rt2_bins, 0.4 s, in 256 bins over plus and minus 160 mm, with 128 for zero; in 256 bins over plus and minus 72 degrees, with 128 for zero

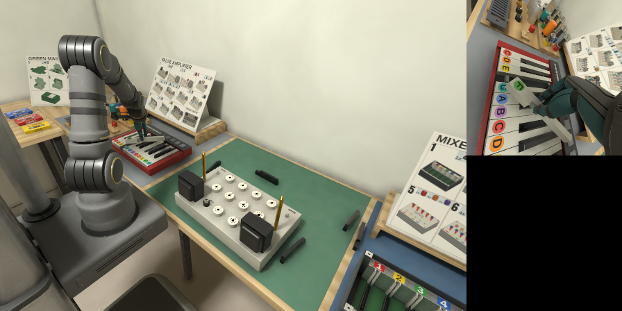R 359 315 90, -8 -11 -99, 65 75 -13, 7, tips 13 30 106, 18 50 107, 3 49 106. Base. Camera -87 -539 610, 65 51 -56, 64 -77 5

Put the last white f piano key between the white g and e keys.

0 126 164 128 135 124 178 255 128 128 128 128 128 128 128 128 128 128 128 128
